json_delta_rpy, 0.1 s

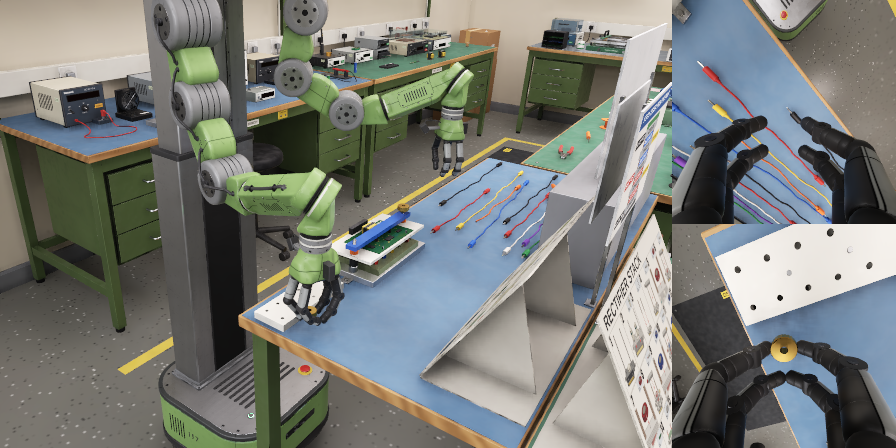R 495 -290 845, 0 0 -100, 30 95 0, 24, tips 18 -19 146, 18 21 146, -18 9 142, -18 -6 142. L 415 430 929, -1 0 -100, -73 68 0, 36, tips 19 26 147, 18 -27 147, -18 -26 146, -18 25 147. Base. Camera 1042 -1012 1472, -52 74 -43, 81 58 3

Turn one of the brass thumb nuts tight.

{"right": {"position": {"x": 0.2, "y": 7.4, "z": 2.5}, "rotation": {"roll": -0.1, "pitch": 0.0, "yaw": 6.7}, "grip": 0.08, "thumb": {"thumb_x": 0.0, "thumb_y": -2.1, "thumb_z": 1.1}, "index": {"index_x": 0.0, "index_y": 2.2, "index_z": 1.2}, "middle": {"middle_x": 0.0, "middle_y": 2.6, "middle_z": 0.6}, "ring": {"ring_x": 0.0, "ring_y": -1.6, "ring_z": 0.5}}, "left": {"position": {"x": 12.4, "y": -20.4, "z": -0.4}, "rotation": {"roll": -0.2, "pitch": 0.0, "yaw": 5.2}}}
